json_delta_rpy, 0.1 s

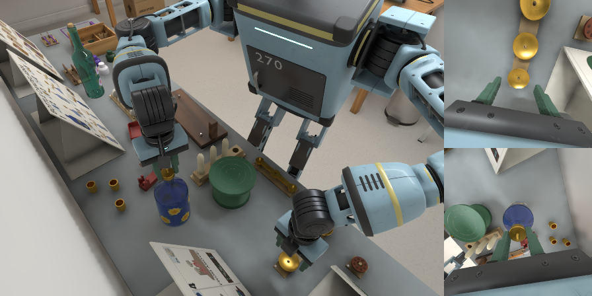R 560 -55 205, -1 1 -100, 92 -40 -1, 32. L 487 283 65, -1 0 -100, 24 97 0, 68. Base. Camera 831 309 776, -54 -40 -74, -61 79 2

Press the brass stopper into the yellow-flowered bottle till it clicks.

{"right": {"position": {"x": -0.6, "y": -0.3, "z": 0.0}, "rotation": {"roll": -0.2, "pitch": -0.3, "yaw": -4.0}, "grip": 0.21}}
